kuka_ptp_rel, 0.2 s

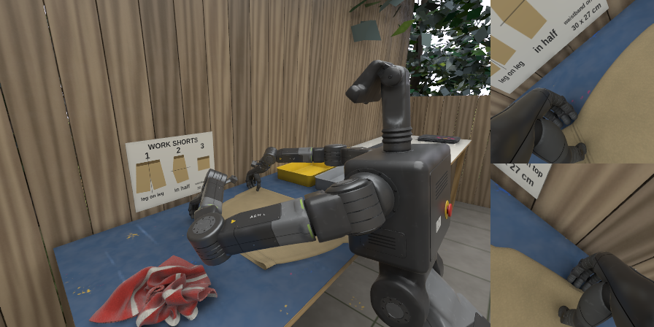R joints 92 20 -88 48 -115 53 -145, 748 -181 16, 1 1 -100, 100 0 1, 38, tips 14 19 124, 21 73 125, 4 71 125, -12 72 122, -28 78 110. L joints 74 37 -62 85 44 -72 44, 646 203 16, 1 0 -100, -100 0 -1, 38, tips 15 -18 124, 21 -72 125, 4 -72 125, -12 -73 122, -28 -78 110. Torso joints 197. Base. Camera -135 697 491, 71 -66 -26, -69 -73 -3

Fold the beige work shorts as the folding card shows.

R: PTP_REL {A1 0.09, A2 0.71, A3 -0.11, A4 1.37, A5 -0.33, A6 0.29, A7 0.76}
R: GRIP(31.6)
R: SET_thumb({thumb_x -0.1, thumb_y 2.3, thumb_z 0.8})
R: SET_index({index_x 0.0, index_y -4.0, index_z 0.6})
R: SET_middle({middle_x 0.0, middle_y -3.2, middle_z 0.0})
R: SET_ring({ring_x 0.0, ring_y -3.3, ring_z 0.0})
R: SET_little({little_x -0.1, little_y -2.7, little_z 0.0})
L: PTP_REL {A1 -0.15, A2 0.31, A3 0.07, A4 0.73, A5 -0.06, A6 -0.27, A7 0.31}
L: GRIP(31.6)
L: SET_thumb({thumb_x -0.4, thumb_y -1.1, thumb_z 0.4})
L: SET_index({index_x 0.0, index_y 3.3, index_z 0.0})
L: SET_middle({middle_x 0.0, middle_y 3.3, middle_z 0.0})
L: SET_ring({ring_x 0.0, ring_y 3.3, ring_z 0.0})
L: SET_little({little_x -0.1, little_y 3.2, little_z 0.0})
